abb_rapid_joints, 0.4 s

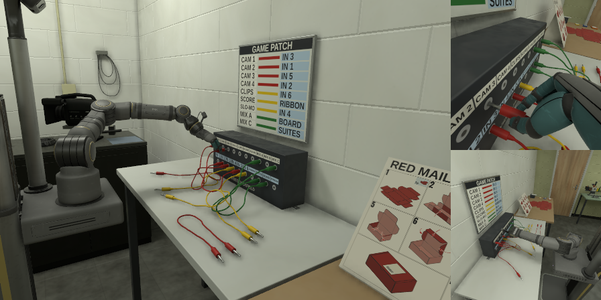R joints -66 67 -83 86 33 47 100, 615 45 149, 59 3 -81, 0 -100 -4, 4, tips 14 27 104, 15 49 106, 6 38 53. Torso joints 534. Base. Camera -21 -1065 459, 50 83 -24, 86 -51 1
MoveAbsJ [-66.1,67.2,-82.7,86.2,33.0,47.1,100.3], vmax, fine, tool0;
g_MoveTo 4.0;
Set_thumb [14.4,26.7,104.3];
Set_index [15.1,48.7,106.0];
Set_middle [5.7,37.8,52.9];
Set_torso [534.1];
Set_base [0.0,0.0,0.0];

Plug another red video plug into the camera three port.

MoveAbsJ [-63.2,68.3,-81.9,81.5,33.0,48.8,101.4], vmax, fine, tool0;
g_MoveTo 0.0;
Set_thumb [18.9,60.3,87.2];
Set_index [20.8,14.3,84.9];
Set_middle [5.7,37.7,52.5];
